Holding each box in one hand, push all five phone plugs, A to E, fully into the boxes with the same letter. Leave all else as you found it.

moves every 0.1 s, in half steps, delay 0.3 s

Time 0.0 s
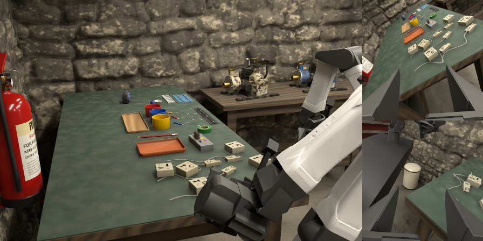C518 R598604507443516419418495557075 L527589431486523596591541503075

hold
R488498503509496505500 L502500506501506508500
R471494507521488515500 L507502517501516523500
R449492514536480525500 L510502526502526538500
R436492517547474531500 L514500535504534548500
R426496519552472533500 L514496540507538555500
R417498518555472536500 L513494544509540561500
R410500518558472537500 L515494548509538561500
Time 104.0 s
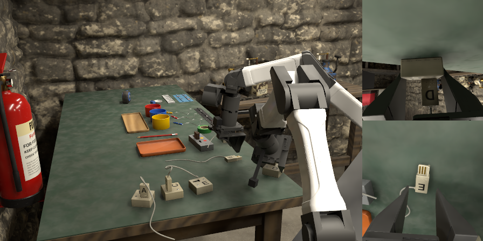C518 R548623545492600506535508406044 L577630520544564563417503555054

L437460433504500500500
L427474424507502502500
L429486425507504502500
L440500431505506502500
L455514447503506501500
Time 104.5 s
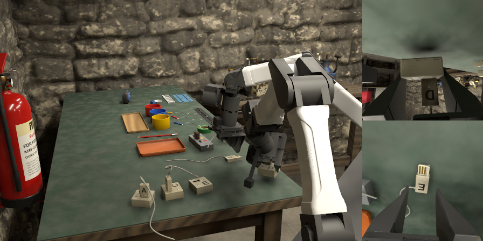C518 R548623545492600506534508406044 L570625511543565563415506552054

L469528461
L482530477501502497500
L493520492
L498514501502502499500
hold
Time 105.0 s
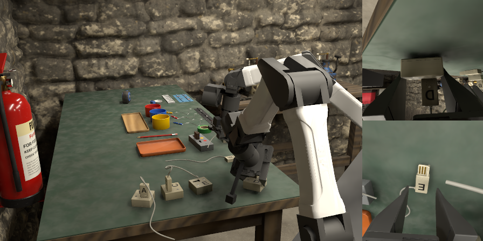C518 R548623545492600506535508406044 L556630494544565562416505554054

hold
L499512498
hold
hold
R485524500503498501500 L501512497499500498521
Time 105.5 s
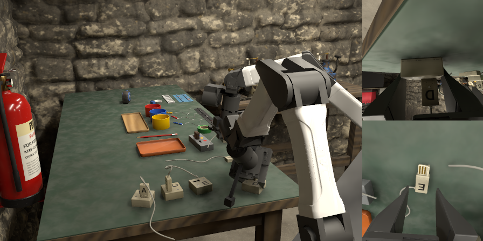C518 R548623545492600506535508406044 L556631494544564563416504554054

R478542498 L498508494
R482548498502500499500 L485494474500500500500
R493544498 L472478451
R496532500501500497500 L461460429
R497526499 L457448429503498501500
L452454448503484501500
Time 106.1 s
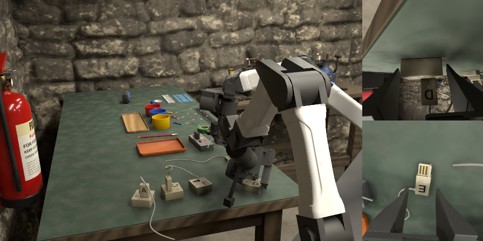C518 R546629545492600506535509407044 L555631493544564563416504554075

R502514499 L446470472498468501500
L439484494494452502500
L432492508494442502500
L430494519497436503500
L430494525499432503500
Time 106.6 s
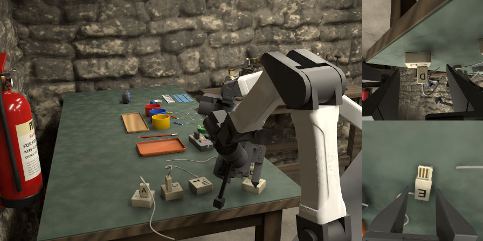C518 R545632545492599507535509407044 L545623481538564566412503548075

L431498527499432503500
L434502528501434502500
L445502530501442504500
L455500528503452503500
L472496522503470503500
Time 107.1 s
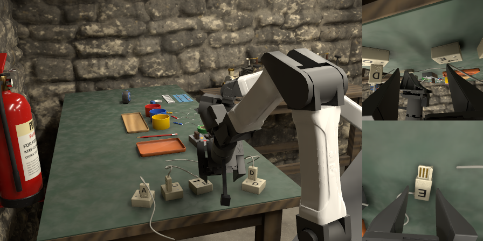C518 R545632545492599507535509407044 L527621485497568573400503493075

hold
hold
hold
R504520499500500496500 L495520521504498500500
R508524499 L492542533505498502500
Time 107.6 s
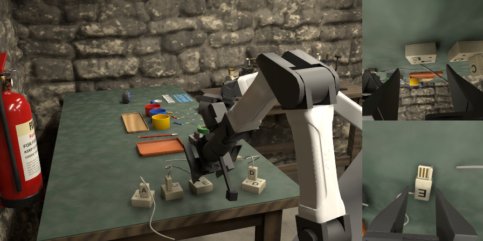C518 R545632545492599507535509407044 L518622488472568568408501461075

R508526499 L492552533503498501500
R507522497500500496500 L495544526498498501500
L495530521
L496518517500498500500
L496510512
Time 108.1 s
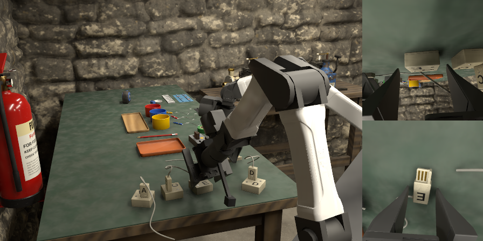C518 R546633545493600507535509407044 L517628492471567568408501460075

hold
hold
hold
R506520500499500496460 L500502506500500500460
R506520500499500496460 L500502506500500500460
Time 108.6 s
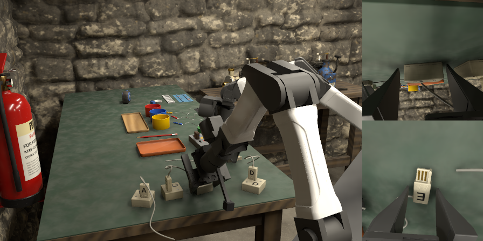C518 R546633545493600507535509407044 L516633494470568567409500459075

R503518497500500496463 L500502504500500500460
R504516499 L500504504500500500490
R503510503 L503502501500500500490
R497478503500500500500 L510490483503500501490
R492434501500498506500 L519476460
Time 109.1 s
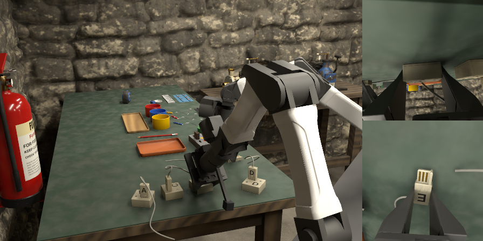C518 R546634545494600507535508407025 L516632494470568567409500459054

R495394498502498510500 L527462442
R505364491504498511500 L528448446503500501500
R507342491507498519500 L522424459
R504332483508498527500 L514406471
R506348472505494535500 L509402479500510506500
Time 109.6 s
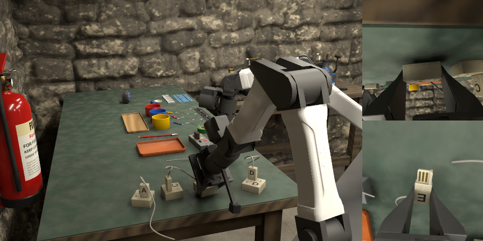C518 R546623545493600506535509407025 L520629486470568567409500459054

R506372461501488540500 L507408484498524512500
R512400450496482545500 L505410491498536518500
R513418445493478548500 L502410493500540522500
R519428439491474553500 L500410494501544525500
R521430438492474557500 L500412496502546527500
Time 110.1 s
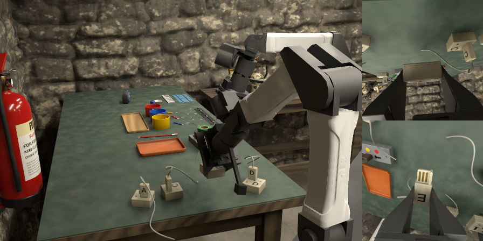C518 R547589539466594508536521409025 L523611478474568568405496469054

R524434435492472561500 L501414497501550530500
R524436435493472563500 L500416500503550529500
R527438427493470565500 L501418502503550529500
R529440422496468566500 L503416503503550529500
R528444418496468566500 L507416508505550530500
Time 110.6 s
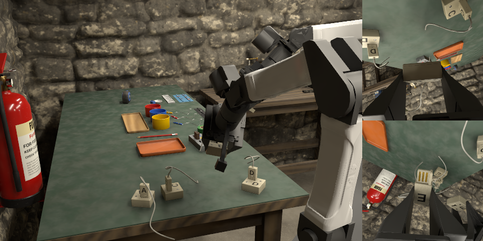C518 R550572525426567491541534415025 L524593477489566574403475508054

R526448414496468566500 L511418511508552531500
R526450412495468564500 L516422513508550531500
R526450412495468564500 L519422514506548532500
R523448416494470561500 L520426518505546530500
R517448418495472558500 L526436522505548528500
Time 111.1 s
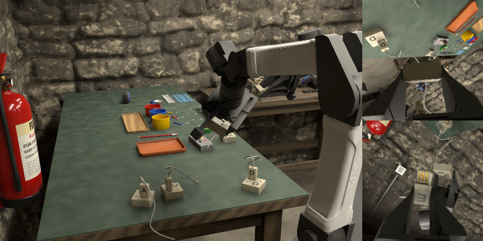C518 R556559507407517468536553424025 L527578478506565576423454545054

R508452424497474553500 L529448523503548529500
R492464432500478543500 L528454521504544526500
R463482450500486526500 L524460518504536522500
R438502464 L522464517505530517500
R431504478 L516474513503522512500
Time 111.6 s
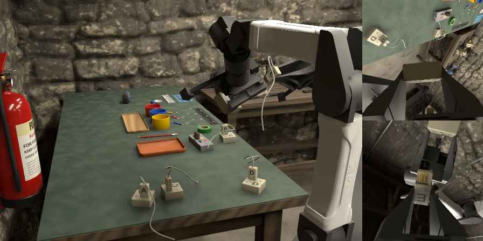C518 R559548489418476449526564428025 L531564481517566574456439565054

R440494485 L510484509502514506500
R466486490 L507492506
R485486495500502506500
hold
hold
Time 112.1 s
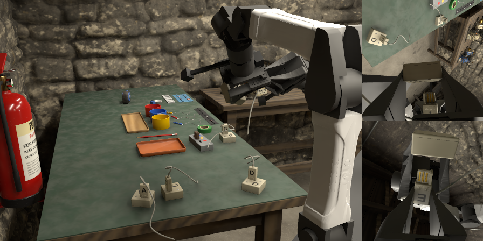C518 R547548482423469444524566429025 L535557483524567570478433571054

hold
hold
hold
hold
hold
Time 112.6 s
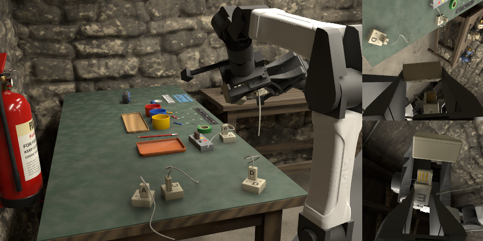C518 R545548481423468445524566429025 L535557483524567570479433571054

hold
hold
hold
hold
R488496498493506509500
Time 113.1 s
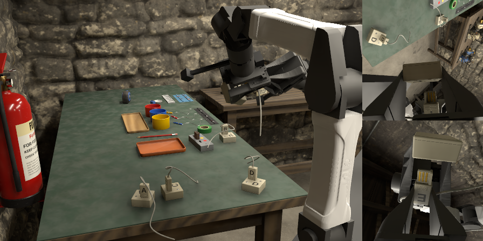C518 R545548481423468445524566429025 L535557483524567570479433571054

R480504499487512511500
R481512501487512510500
R488514503488510507500
R492510501493506503500
R496508500496504500500
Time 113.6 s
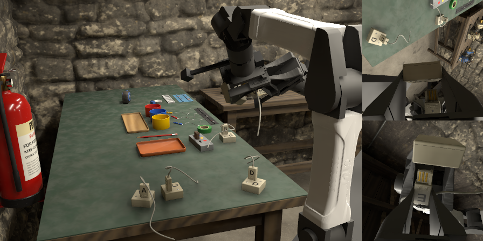C518 R543548481422462450517564425025 L535557483524567570479433571054

hold
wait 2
R496512500501502497500 L505494507503504501500
R494516500503504497500
R492518501507504497500 L503492507503506503500
R492520501507504497500 L504492509504508505500
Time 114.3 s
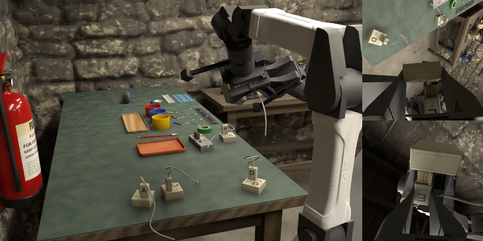C518 R541549481421458455513561422025 L535557483524567570479433571054

R492518501505504496500 L506492509
hold
hold
hold
R496510501
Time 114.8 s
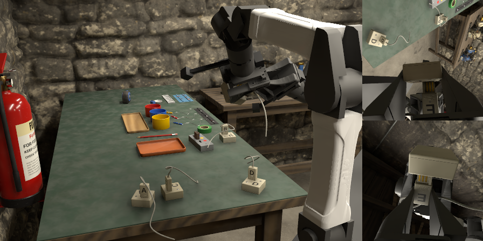C518 R541550482420460455511564424025 L535557484524567570482432571054

R496510501503502497500 L505492507503506501500
L505490507503508503500
R498510501504502499500 L505490507506508504500
R498508501
L507490506
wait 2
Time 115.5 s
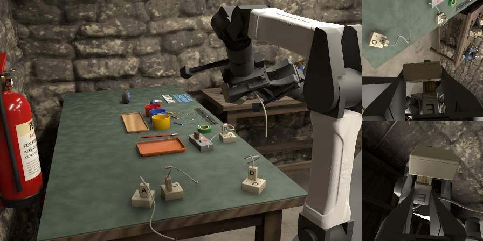C518 R540550482420461455510566425025 L534557484524567570485432571054

R492524512499504492500 L516480502506506498500
R484548526497510482500 L530466499511510496500
R473612552496520458500 L558438494520520490500
R465686580494534431500 L590410488528530485500
R471764606492544404500 L620382478538540481500
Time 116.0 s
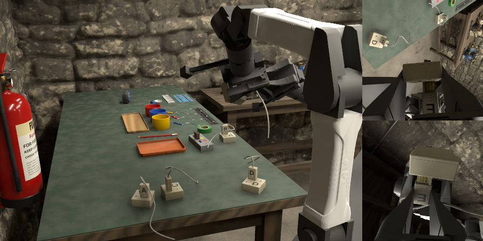C518 R540550482420461455510566425025 L535557484525567570485432572054

R478830629492556381500 L646358468544550476500
R483838631493558380500 L648354467545550478500
R487830630492556383500 L646354468545548478500
R489824629493556384500
R488808623493554391500 L637362472543546479500
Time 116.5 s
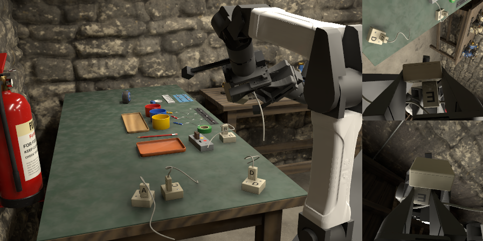C518 R538555485416466458512565425025 L537556484529566570485431571054

R480724592496540420500 L603392483533536485500
R479626556496524452500 L567426495523522493500
R489552526498512479500 L535454501514512499500
R503494501501500502500 L510480504507502502500
R516456487504494516500 L493494505504498505500
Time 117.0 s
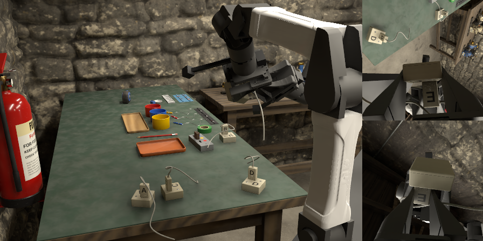C518 R539554484417464458511565424025 L537555483528566570485431571054

R525432477506490526500 L483502507500494506500
R526428479507492528500 L481506506498494507500
hold
hold
R515460488501496514512 L491500504501498504500
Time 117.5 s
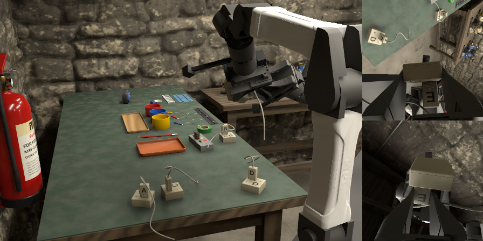C518 R540552484419461456510565424025 L536556484526567570485432571054

R506484493500498504500 L497496503501500502500
R507488495500498504500 L500496504501500502500
R509488494500498504500 L496496501
R516490498
R527496504 L493498505503498501500
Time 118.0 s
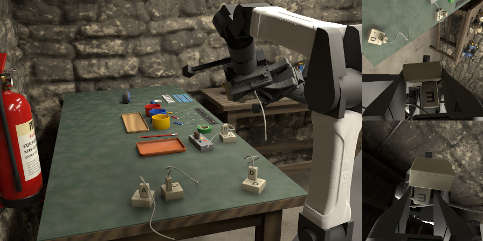C518 R540552484418461457509565424037 L537556484527567570485432571054

R544498508 L477514513500488494500
R553496515 L462536524496478484500
R549492532499502503500 L453562538492466475500
R540490547499506503500 L453580549491460471500
R532488554501510502500 L460590561491456467500
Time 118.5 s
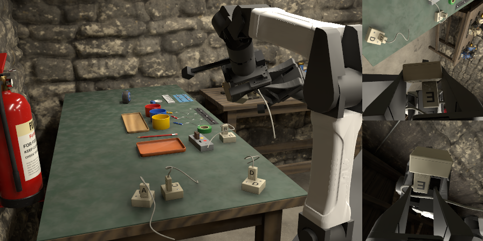C518 R544552485419461456509565424037 L535557484526567570482432571054

R526488554501510502500 L467592569490454465500
R519490553498510501500 L473594579490450465500
R513496549497510499500 L483592588492448464500
R507500545499512498500 L493590597494446464500
R504502543499512498500 L499586600499444464500
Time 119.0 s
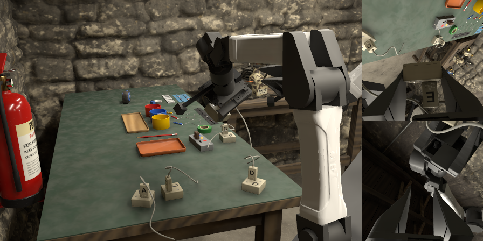C518 R553549497417459462503565424037 L525577498518567572440450562054

R501504540499512498500 L500582597499444466500
R501506540499512498500 L497584596502444467500
R499508541499512498500 L498586593505446468500
R495510543499512498500 L502590587505446470500
R494512543499512498500 L505588578504452473500
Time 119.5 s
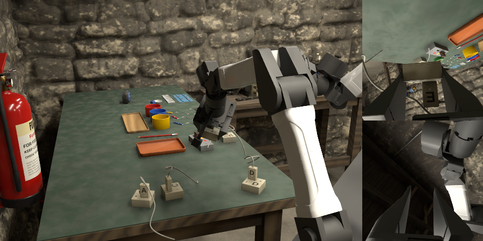C518 R554549507414459470495565424037 L524600518505568573406478527054

R494510543499512498500 L504584565505462479500
R495504543500512500500 L504578543503476486500
R494498539501512502500 L504572522
R493496537501512504500 L503558512
R493494537501512504500 L501546508
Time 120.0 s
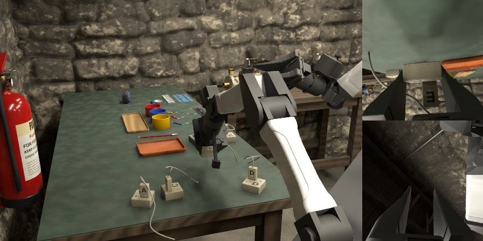C518 R553551516411461478490564424037 L524622534491568572401500488054

R492496533501510502500 L501538504
R492494529501508502500 L503532501500500500521
L504526500
R498496512
hold
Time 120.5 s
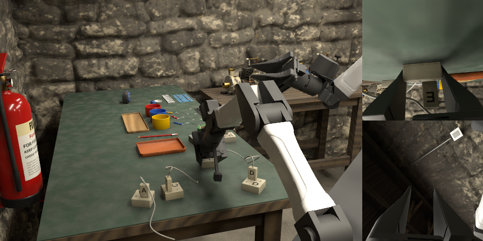C518 R552552524409461485484564425037 L524632536490567574401501486055

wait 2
L504486477500500500500
L503448458505502502500
L510414438
L505386442
L502358445
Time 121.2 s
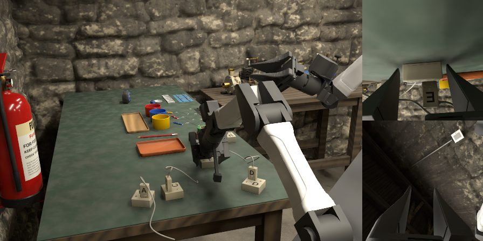C518 R552552525409461486484564425037 L524632536490566574401501485075

L501352444505498502500
L486376432503494501500
L466408419500488500500
L445436410500484500500
R498494505501502502538 L436446409503480501500
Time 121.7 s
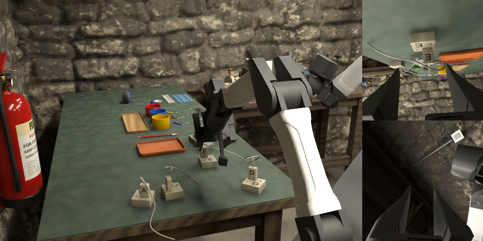C518 R552552525409461486484564425037 L526607522490564576401501486075

L433452412505480502500
L433454417508480503500
L441462427508482503500
L450470440508484503500
L468480463506490504500
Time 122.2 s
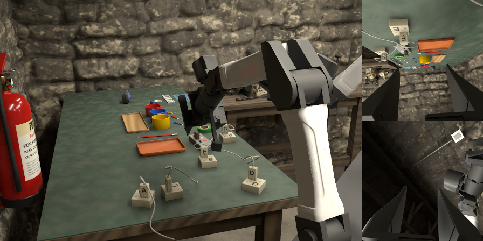C518 R552552525409461486483564425050 L515592505480562576403500474075

L487486484
hold
hold
hold
L501492497
